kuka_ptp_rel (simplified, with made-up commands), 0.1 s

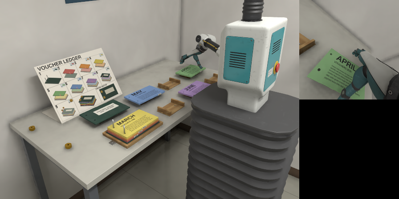R joints 39 41 59 49 -66 -23, 565 -555 64, 2 3 -100, 100 3 2, 96, tips 15 -33 110, 21 126 110, 4 127 111, -13 127 108, -29 121 88. Torso joints 333. Base. Camera -297 883 651, 59 -67 -45, -76 -65 -2

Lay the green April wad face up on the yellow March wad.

PTP_REL {A1 0.16, A2 -0.50, A3 -1.74, A4 0.07, A5 1.21, A6 -1.22}
